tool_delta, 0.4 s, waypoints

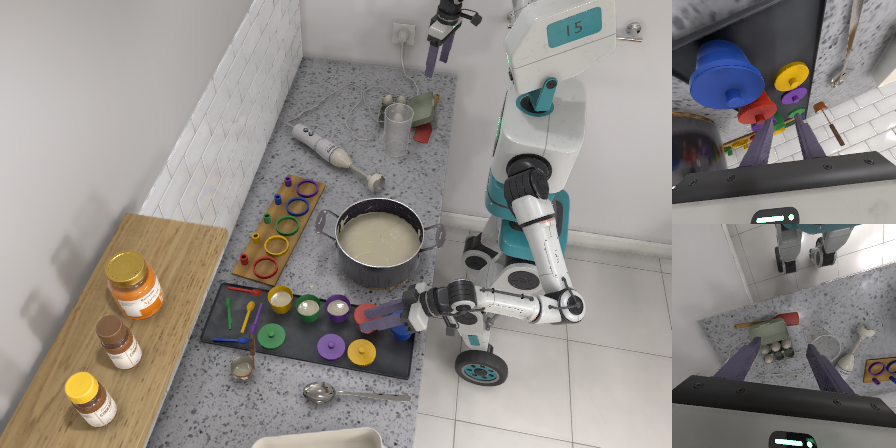R 309 1126 1568, -6 100 4, -58 0 -82, 85. L 71 1318 763, -83 56 7, -25 -27 -93, 40. Base. Camera 2320, -1 77 63, 100 1 0

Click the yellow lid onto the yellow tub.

R500500500 L507516503475500478500 B500500500
